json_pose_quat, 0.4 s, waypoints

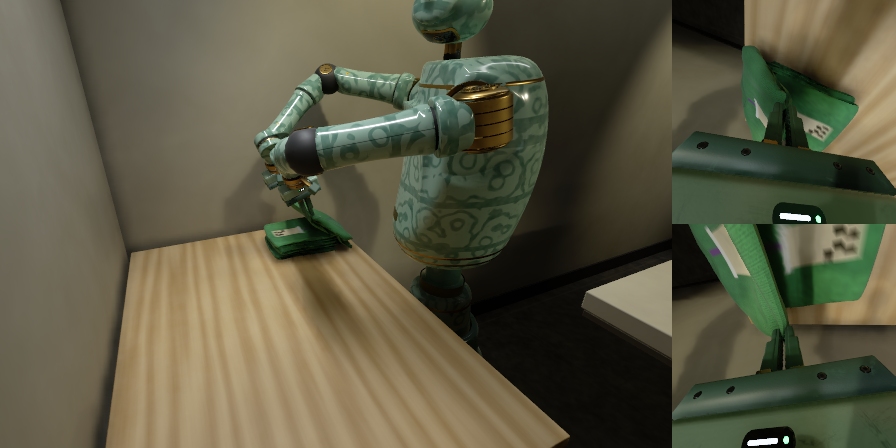R 475 -262 149, -20 -33 -92, 84 42 -34, 5. L 395 -119 148, -21 -34 -92, 84 41 -35, 6. Base. Camera 285 901 560, 2 -92 -40, -100 -3 0
{"right": {"position": [0.475, -0.262, 0.149], "rotation": [0.002, -0.501, -0.843, 0.199], "gripper": 0.005}, "left": {"position": [0.395, -0.119, 0.148], "rotation": [0.006, -0.501, -0.841, 0.204], "gripper": 0.006}, "base": [0.000, 0.000, 0.000]}

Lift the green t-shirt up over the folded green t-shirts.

{"right": {"position": [0.510, -0.248, 0.113], "rotation": [0.012, -0.501, -0.838, 0.216], "gripper": 0.000}, "left": {"position": [0.431, -0.105, 0.112], "rotation": [0.013, -0.501, -0.837, 0.221]}}
